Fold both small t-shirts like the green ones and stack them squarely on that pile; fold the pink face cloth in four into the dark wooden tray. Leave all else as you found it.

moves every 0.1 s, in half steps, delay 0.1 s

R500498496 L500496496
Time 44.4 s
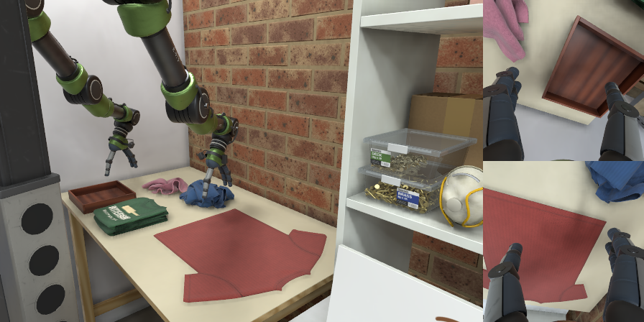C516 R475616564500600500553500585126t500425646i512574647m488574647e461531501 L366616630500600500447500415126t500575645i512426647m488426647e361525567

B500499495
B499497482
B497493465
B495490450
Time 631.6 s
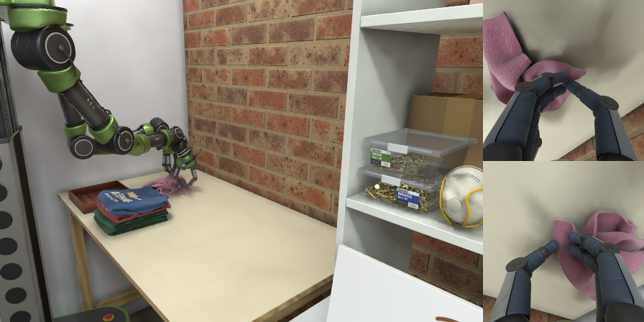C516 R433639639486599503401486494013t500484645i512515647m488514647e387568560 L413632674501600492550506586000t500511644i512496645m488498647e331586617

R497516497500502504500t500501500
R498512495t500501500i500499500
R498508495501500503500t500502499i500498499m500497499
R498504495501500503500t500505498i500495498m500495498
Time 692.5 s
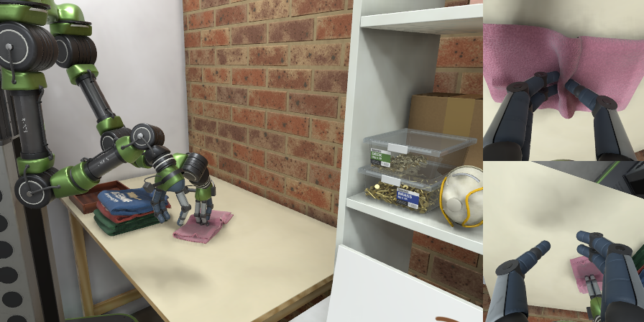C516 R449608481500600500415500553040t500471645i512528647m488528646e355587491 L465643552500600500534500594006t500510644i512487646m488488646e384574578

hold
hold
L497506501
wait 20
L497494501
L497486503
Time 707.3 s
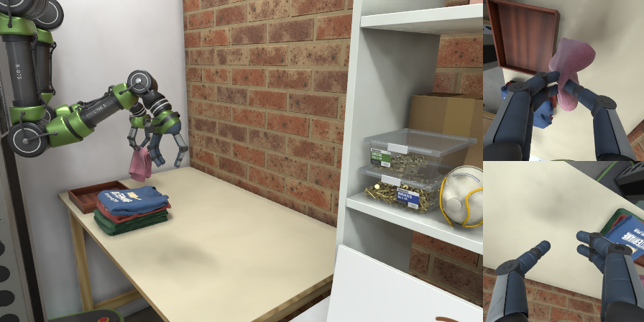C516 R443574508500600499407500537040t500471645i512528647m488528646e349553502 L384595644486598489571518568003t500508643i512487646m488489646e303552600

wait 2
L500498500 B500500501
L504498500500502500500 B499499503
L511498500 B498498506
L515500499500504500500 B497496509
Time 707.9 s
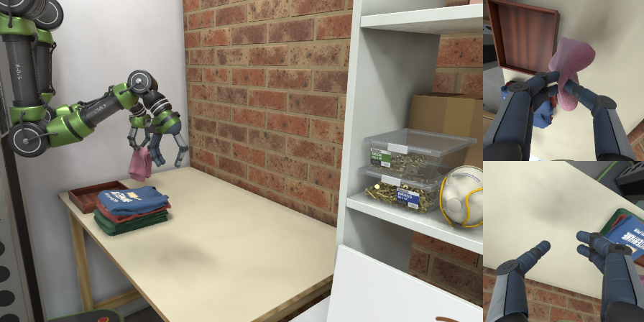C516 R443574509500600499407500537040t500471645i512528647m488528646e349553502 L384595644486598489571518568003t500508643i512487646m488489646e303552600

L520498497500504500500 B496495511
L527498497500506500500 B495495513
L533498497500508500500 B494494515
L536500500500508500500 B494493518
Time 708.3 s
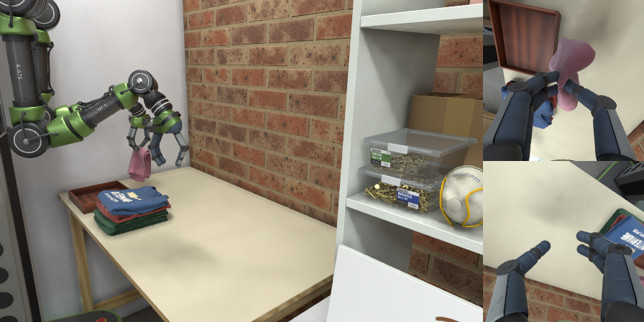C516 R444574511500600499406500533040t500471645i512528647m488528646e350553501 L383595644486598489570518569003t500508643i512487646m488489646e303552599

L540500500501510498500 B493492520
L545498499501510498500 B493492521
L548498498501512498500 B493492521
L550498497500512500500 B492491522
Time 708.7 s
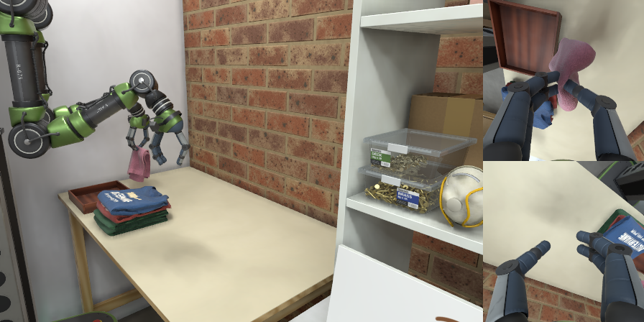C516 R444574514500600499404500529040t500471645i512528647m488528646e351553498 L382595644486598489570518569003t500508643i512487646m488489646e303553597

L552498498500512500500 B492491523
L550498497500512500500 B492491523
L549498499500512500500 B492491523
L549498499501512498500 B492491522
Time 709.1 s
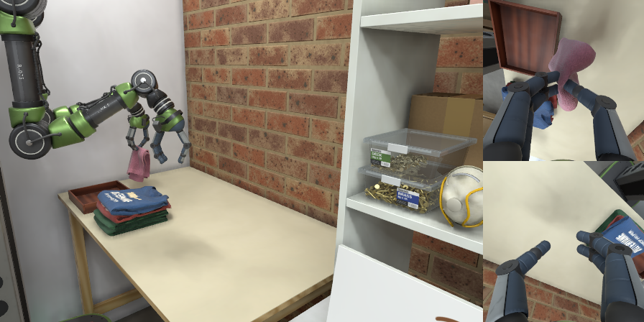C516 R444574518500600499402500522040t500471645i512528647m488528646e352553496 L382595643486598489570518569003t500508643i512487646m488489646e304553595

L547498500501510498500 B493492521
L545498499501510498500 B493493519
L542500501498510499500 B494493518
L538498501498508499500 B495493516
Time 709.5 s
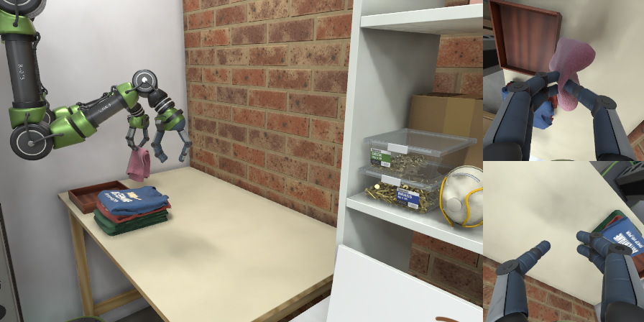C516 R444574522500600499401500515040t500471645i512528647m488528646e354553494 L382595643486598489570517569003t500508643i512487646m488489646e305553593

L532498499500508500500 B495494515
L529498498500506500500 B495496512
L522498498 B497497509
L515498499501504498500 B498497506
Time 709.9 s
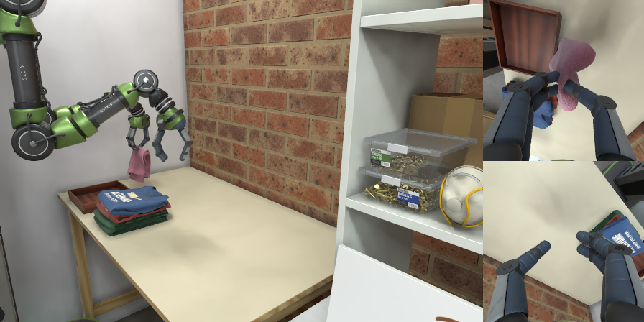C516 R444574524500600499401500510040t500471645i512528647m488528646e355553493 L383595643486598489571518569003t500508643i512487646m488489646e306553592

L508500501 B499498504
L504500500500502500500
hold
hold
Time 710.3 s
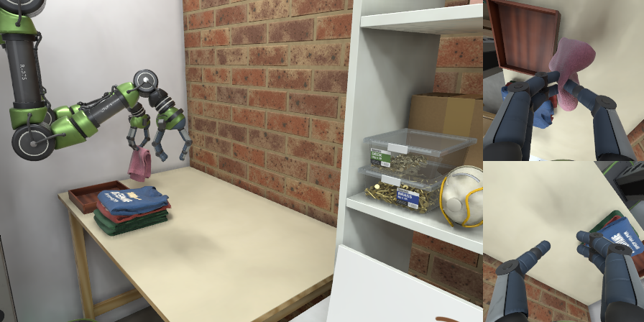C516 R444574525500600500400500509040t500471645i512528647m488528646e355553492 L383595643486598489571517568003t500508643i512487646m488489646e307552591

hold
hold
hold
hold
hold
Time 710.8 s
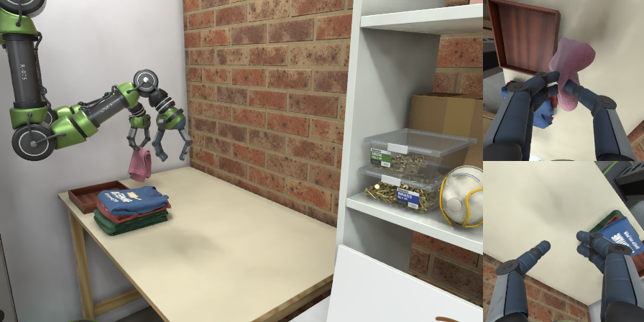C516 R444574525500600500400500509040t500471645i512528647m488528646e355553492 L384595643486598489571518568003t500508643i512487646m488489646e307552592

hold
hold
L496512499503498499500
L494526498504498495500
L492538497505496493500
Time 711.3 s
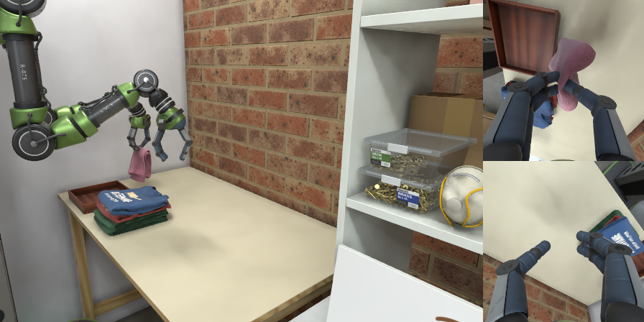C516 R444574525500600499400500509040t500471645i512528647m488528646e355553492 L384595643486598489571517568003t500508643i512487646m488489646e307552592

L489542496505496493500
L488544493507496492500
L484546492507498492500
L479548488508498490500
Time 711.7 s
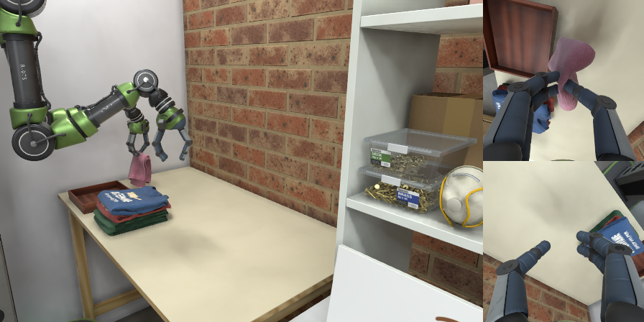C516 R444574525500600500400500509040t500471645i512528647m488528646e355553492 L382602643490599492570513570003t500508643i512487646m488489646e303553589

L474548484509500488500
L464548476511500487500
L454544468511500487500
L446538461512500485500
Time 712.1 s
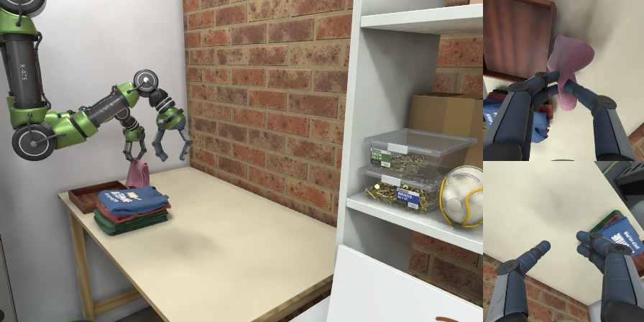C516 R444574525500600499400500509040t500471645i512528647m488528646e355553492 L379610641496600496570506571003t500508644i512488646m488489646e296553584

L441530457513500483500
L438524454513502483500
L436520453513504483500
L437522451512506485500
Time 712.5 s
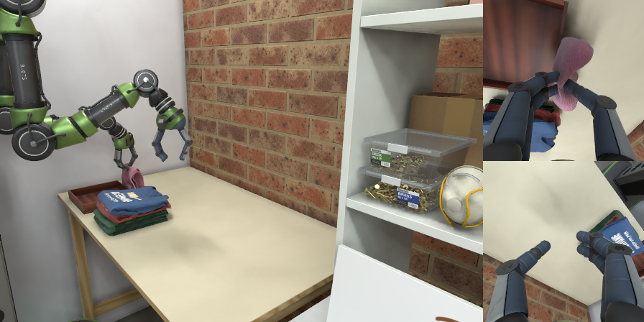C516 R444574525500600500400500509040t500471645i512528647m488528646e355553492 L372615635503600502571496571003t500508644i512488646m488489646e282552576

L441524453512506485500
L444524456511506487500
L449524460510506489500
L452524463507504492500
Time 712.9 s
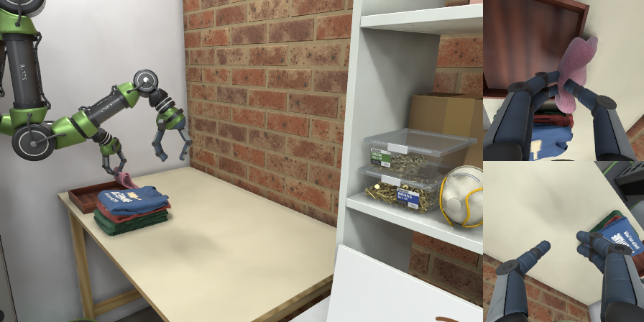C516 R444574525500600500400500509040t500471645i512528647m488528646e355553492 L361619627512599510572484568002t500508644i512488646m488490646e268548569

L457526467507504494500
L460524468504504495500
L465524472504504495500
L468522476504504495500
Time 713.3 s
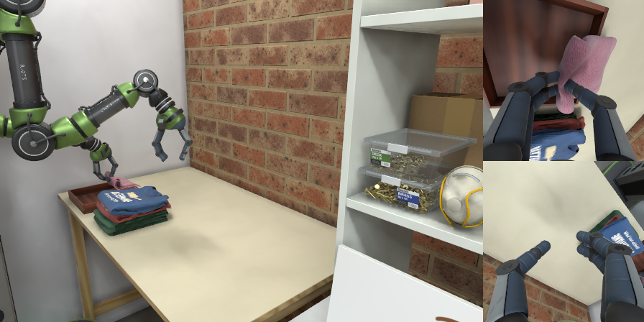C516 R444574525500600500400500509040t500471645i512528647m488528646e355553492 L354623622517598513573479565002t500508644i512488646m488490646e259544566

L472520479503504497500
L480514484
L488508491503502499500
Lm500522489
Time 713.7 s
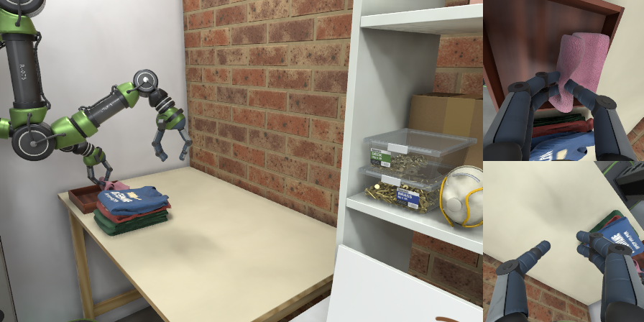C516 R444574525500600500400500509040t500471645i512528647m488528646e355553492 L349627618519597514574476563002t500508644i512488646m488490645e255542565

hold
hold
hold
hold
L499500497
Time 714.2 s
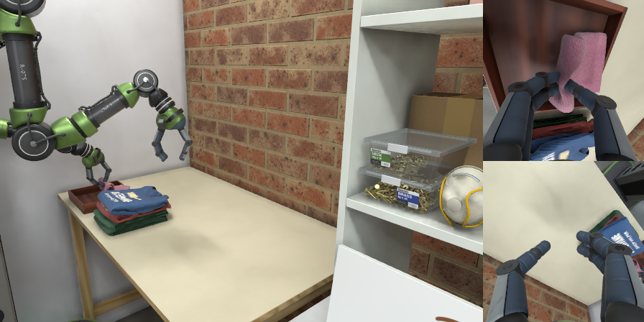C516 R444574525500600500400500509040t500471645i512528647m488528646e355553492 L349627618519597515574476563002t500508644i512488646m488490645e254541565

L495502496
L492504493
L488506491500502500500
L488506491
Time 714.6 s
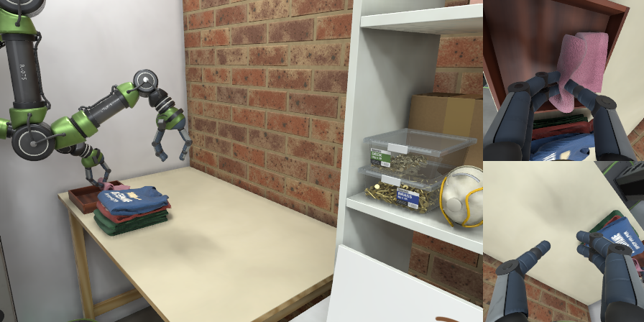C516 R444574525500600500400500509040t500471645i512528647m488528646e355553492 L348628617519597515574476563002t500508644i512488646m488490645e254541565

L488506491
L488506491
L488508491
L488508491498502499500
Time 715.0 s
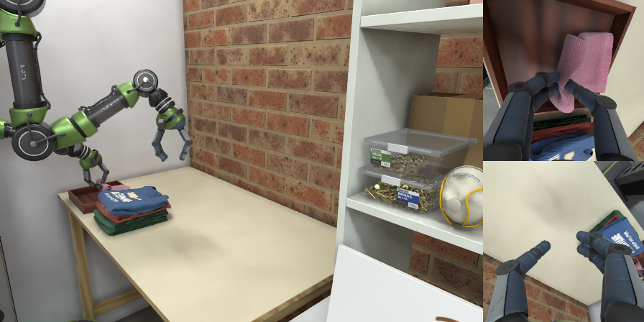C516 R444574525500600500400500509040t500471645i512528647m488528646e355553492 L347629616519597515574476562002t500508644i512488646m488490645e253540565

L488508491
L488508491
L488508491
L488506491
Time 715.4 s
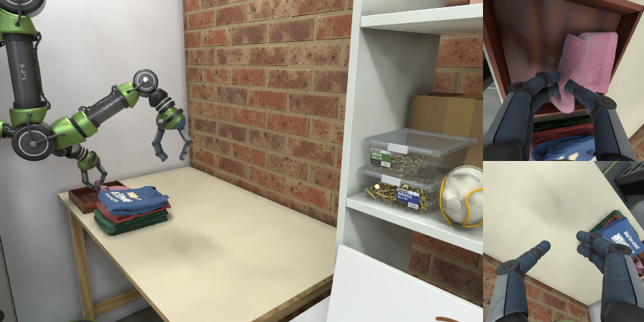C516 R444574525500600500400500509040t500471645i512528647m488528646e355553492 L345630615519597514575476562002t500508644i512488646m488490645e252540564

L488506493
L488506493499502497500
L488508491
L488508491
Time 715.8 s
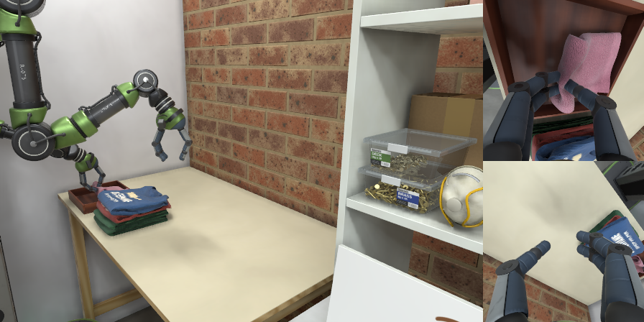C516 R444574525500600500400500509040t500471645i512528647m488528646e355553492 L343631614520597513575476562002t500508644i512488646m488490645e251539564

L488508491
L488508493498502499500
L488508493
L489508494
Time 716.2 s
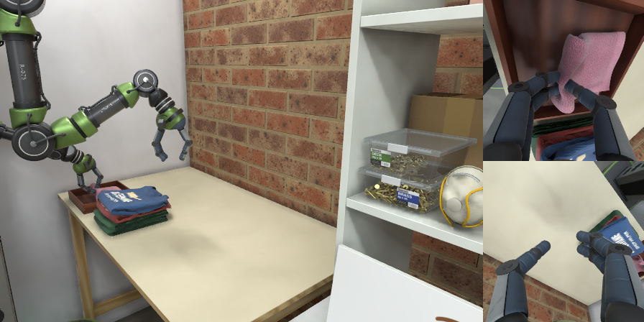C516 R444574525500600500400500509040t500471645i512528647m488528646e355553492 L341633612521597512575476561002t500508644i512488646m488490645e250538563

L490508492499502497500
L490508492
L488508493
L488508493
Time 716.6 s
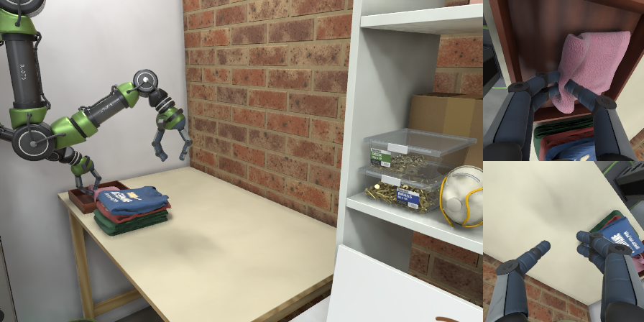C516 R444574525500600500400500509040t500471645i512528647m488528646e355553492 L340634611522597512576476561002t500508644i512488646m488490645e250538561

L488508493498502499500
L488510491
L490510492
L490510492
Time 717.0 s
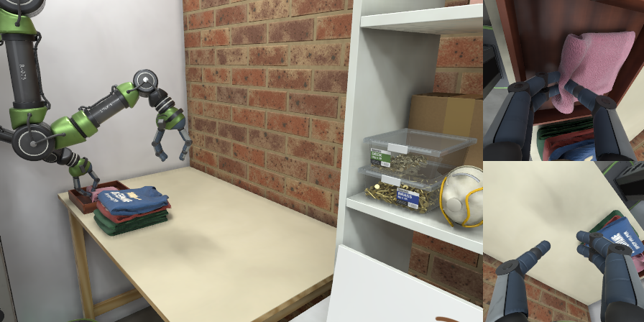C516 R444574525500600500400500509040t500471645i512528647m488528646e355553492 L338636610522597511576476561002t500508644i512488646m488490645e250537559

L492510493
L493508495
hold
hold
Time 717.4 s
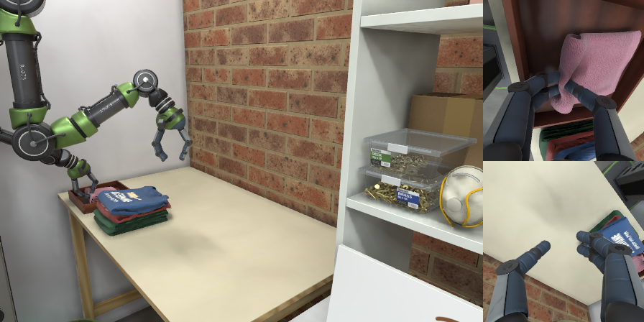C516 R444574525500600500400500509040t500471645i512528647m488528646e355553492 L337637609522597510576476560002t500508644i512488646m488490645e249537559

hold
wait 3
L501502498
hold
hold
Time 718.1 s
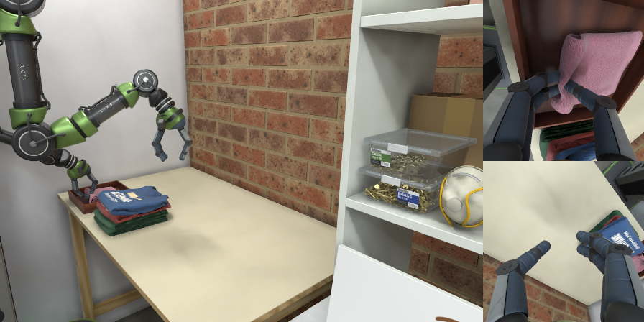C516 R444574525500600500400500509040t500471645i512528647m488528646e355553492 L336638609522597510576476560002t500508644i512488646m488490645e249537559

L500500500
hold
hold
hold
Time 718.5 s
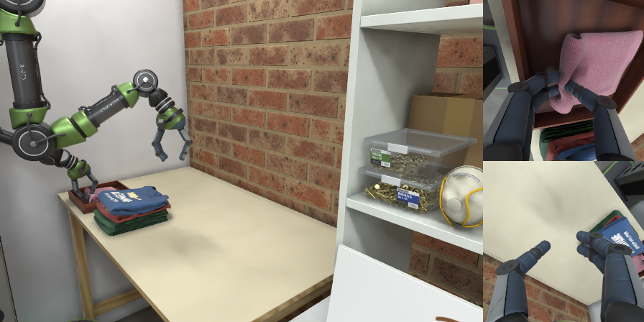C516 R444574525500600500400500509040t500471645i512528647m488528646e355553492 L337638609522597510576476560002t500508644i512488646m488490645e249537560

L500498500i500521489
L502498501499500502500t500481489i500515493m500514493
L502498501499500504500t500499498i500502499m500500499
L502496501497500503500t500512501i500492501m500490501
L501496503497500503500t500514502i500491501m500489501
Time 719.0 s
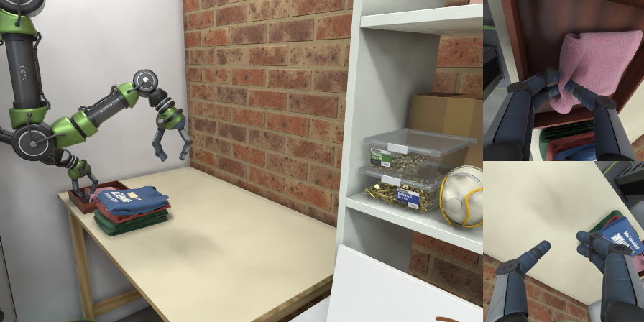C516 R444574525500600500400500509040t500471645i512528647m488528646e355553492 L337638609521597510576477561004t500509644i512487646m488489646e249537560

L502496501497500503500t500514502i500491501m500489501
L502496501497500503500t500507501i500495500m500495500
L502496501497500503500t500501500i500499500m500499500
L501496503496500505500
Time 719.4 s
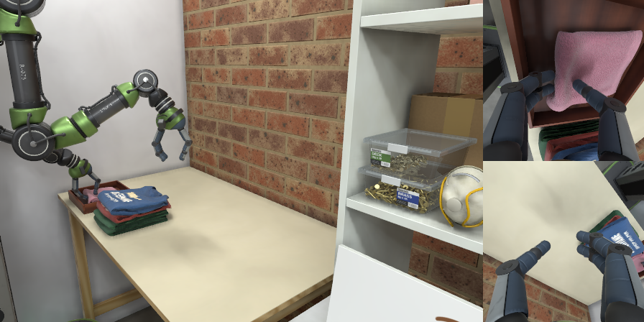C516 R444574525500600500400500509040t500471645i512528647m488528646e355553492 L337637609519598509576479561029t500524646i512478647m488478647e250538560

hold
Li500501500
hold
hold
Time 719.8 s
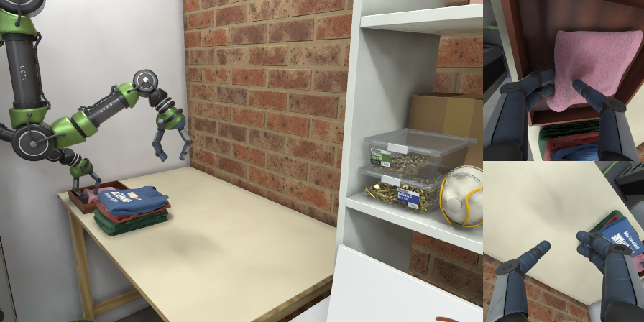C516 R444574525500600500400500509040t500471645i512528647m488528646e355553492 L337637610517598507577482561027t500523645i512478647m488479646e251538559

hold
L496488499497500508500
L494474498495500513500
L497458497493498514500
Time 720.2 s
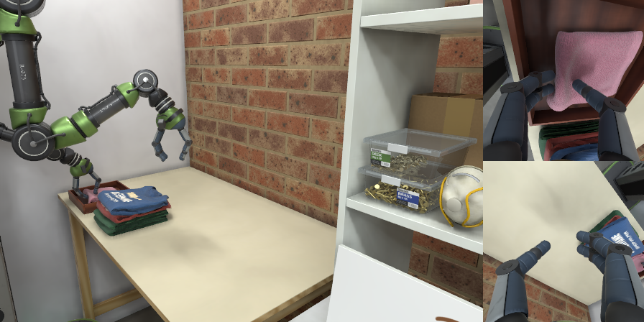C516 R444574525500600500400500509040t500471645i512528647m488528646e355553492 L337636610516598507577483562027t500523645i512479647m488479646e251538559

L499448497493496512500
L504440500495494507500
L508436503497492503500
L512436509497492501500
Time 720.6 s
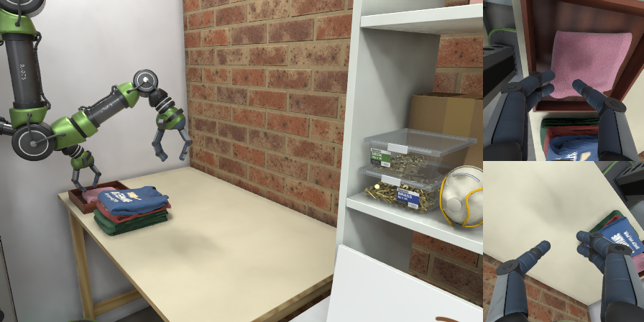C516 R444574525500600500400500509040t500471645i512528647m488528646e355553492 L337628609509600503577491564027t500523645i512479647m488479646e250537560

L517442513
L522450516500494500500
L522460516
L515474512
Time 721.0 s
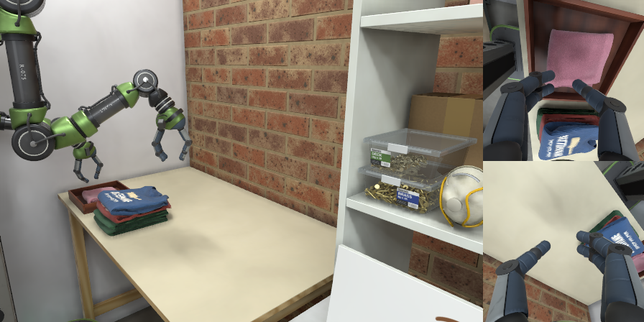C516 R444574525500600500400500509040t500471645i512528647m488528646e355553492 L340618611509600503574492567027t500523645i512479647m488479646e249537560

hold
hold
hold
hold
L501500496499500502500t500508500i500491500m500491500
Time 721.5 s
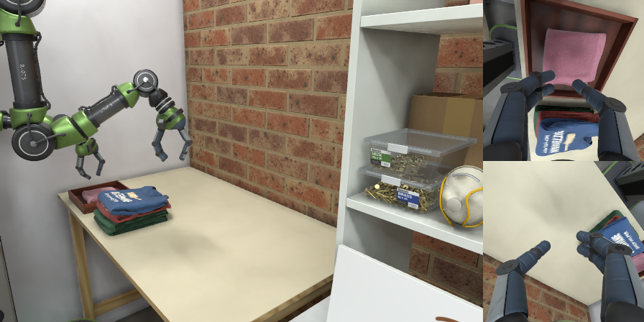C516 R444574525500600500400500509040t500471645i512528647m488528646e355553492 L341616613509600503574491567027t500523645i512479647m488479646e250538561

L503504492t500517500i500483500m500483500
L503506491497500503500t500524500i500476500m500476500
L503506491496498505500t500527500i500473500m500473500
L503506491t500528500i500471500m500472500
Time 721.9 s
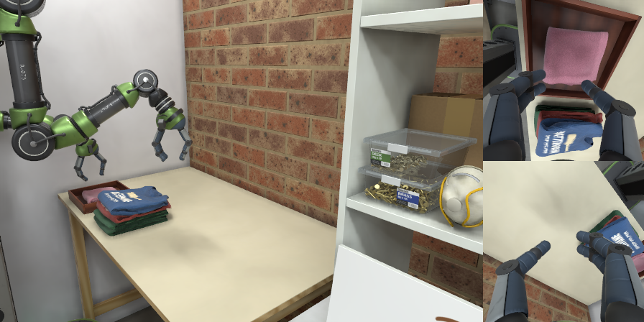C516 R444574525500600500400500509040t500471645i512528647m488528646e355553492 L342617612507600502574493567063t500541646i512461647m488461647e250538562

L504508489496500505500t500528500i500474500m500476501
L502508488496500505500t500520500i500479499m500481500
L503508486496500505500t500513499i500487499m500486499
L503508486496500505500
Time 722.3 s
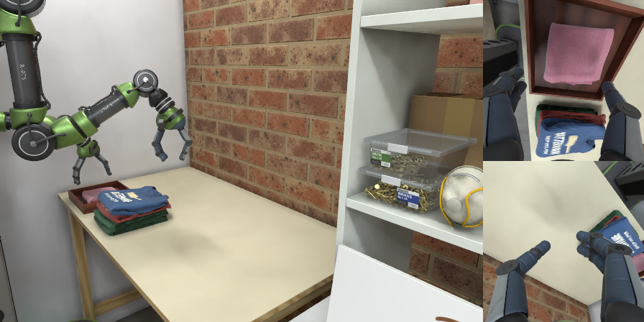C516 R444574525500600500400500509040t500471645i512528647m488528646e355553492 L343618610505600500573497568124t500572646i512430647m488432648e251539565

L506510485496500505500
L506510485495498507500
L507510486495498507500
L506510485495500507500
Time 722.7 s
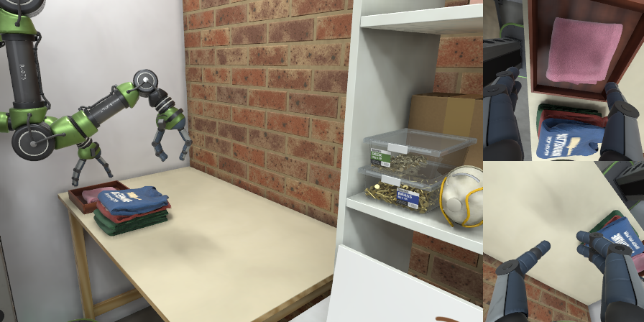C516 R444574525500600500400500509040t500471645i512528647m488528646e355553492 L343620607501600498573501568126t500575645i512426647m488426646e251540568

L506512483495500507500
L507512481495500509500
L507512481495500509500
L507512481495498509500
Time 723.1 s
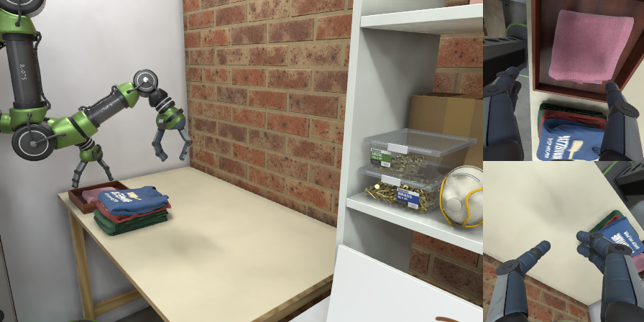C516 R444574525500600500400500509040t500471645i512528647m488528646e355553492 L345622605497600495573506568126t500575645i512426647m488426646e253542571

L507514481495498509500
L507514481495500509500
L507514481495500509500
L507512481495500509500
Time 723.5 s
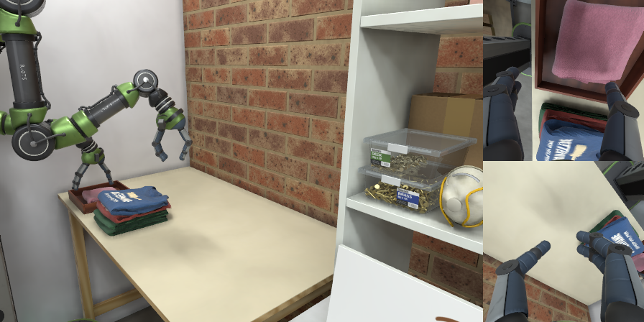C516 R444574525500600500400500509040t500471645i512528647m488528646e355553492 L346624602492599492572511568126t500575645i512426647m488426646e256544575

L507512481495498509500
L507512481495498509500
L507512481495500507500
L507512481495500507500
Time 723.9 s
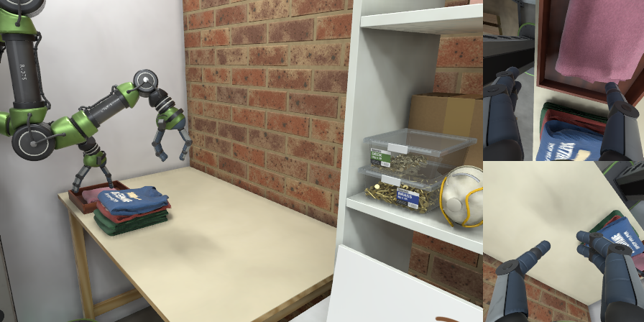C516 R444574525500600500400500509040t500471645i512528647m488528646e355553492 L347626599487599489571517568126t500575645i512426647m488426646e259545578

L504512482495500507500
L504512484495498507500
L506510485495500507500
L506508485495500507500
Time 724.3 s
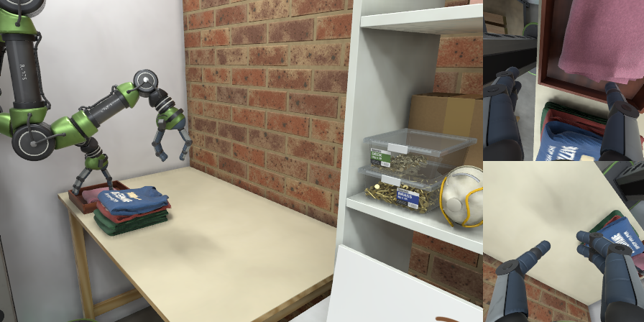C516 R444574525500600500400500509040t500471645i512528647m488528646e355553492 L348628596484598487570521568126t500575645i512426647m488426646e262547579

L505508487496500505500
L505508487496498505500
L504508489496498505500
L502508488496500505500
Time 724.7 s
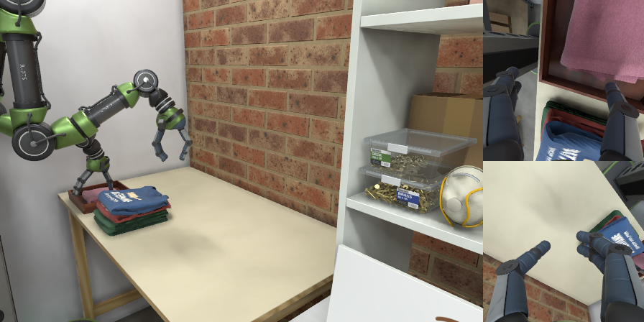C516 R444574525500600500400500509040t500471645i512528647m488528646e355553492 L349630594480597484569525568126t500575645i512426647m488426646e265548581

L502508490496500505500
L502506488
L503506491497500503500
hold
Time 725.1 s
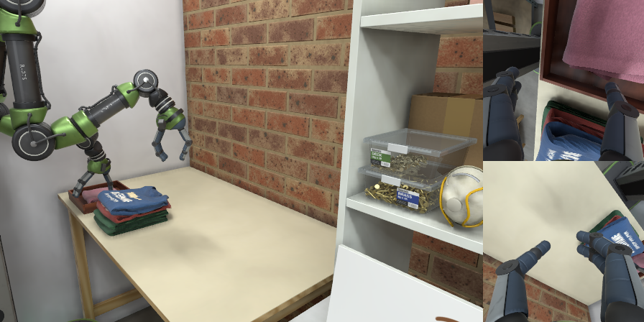C516 R444574525500600500400500509040t500471645i512528647m488528646e355553492 L349631592478596482568528567126t500575645i512426647m488426646e267549581

L500502496499500502500
hold
hold
hold
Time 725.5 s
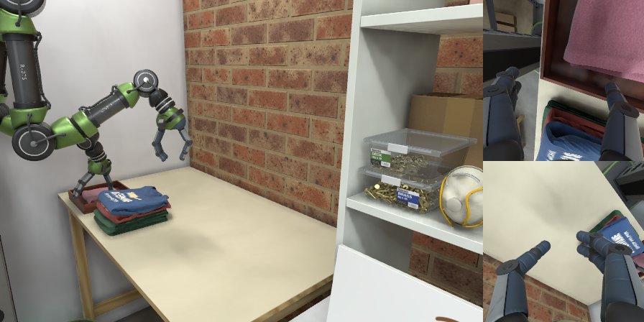C516 R444574525500600500400500509040t500471645i512528647m488528646e355553492 L350631591477596482568529567126t500575645i512426647m488426646e268549582

hold
L499504502
L499508502
L499512504
L500514504
L500514504
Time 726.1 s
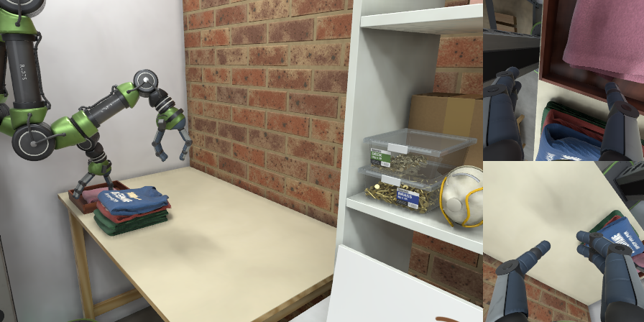C516 R444574525500600500400500509040t500471645i512528647m488528646e355553492 L350632592477596482568529567126t500575645i512426647m488426646e268549582

L501514503
L499512502
hold
L498506499
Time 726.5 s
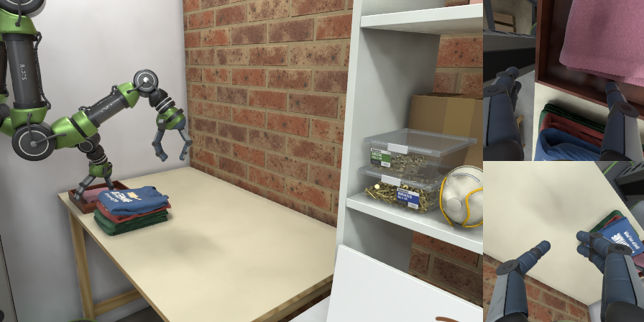C516 R444574525500600500400500509040t500471645i512528647m488528646e355553492 L350635593477596482568529567126t500575645i512426647m488426646e269549581

L498506499
L498506499
L498506499
L498506499
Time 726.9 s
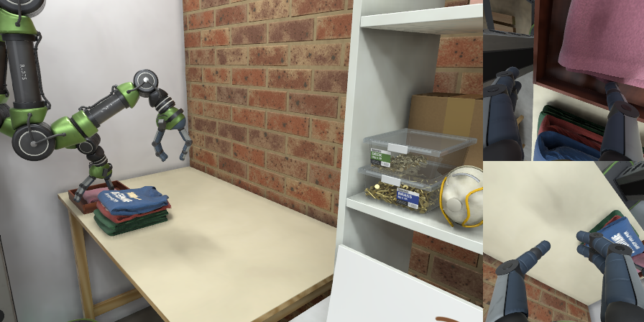C516 R444574525500600500400500509040t500471645i512528647m488528646e355553492 L350636593477596482568529567126t500575645i512426647m488426646e270549581

hold
L498506499
L498506499
L498500499
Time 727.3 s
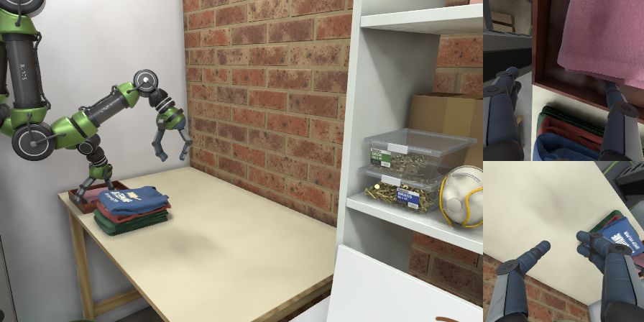C516 R444574525500600500400500509040t500471645i512528647m488528646e355553492 L350637593477596482568529567126t500575645i512426647m488426646e270549581

L498498499
hold
hold
hold
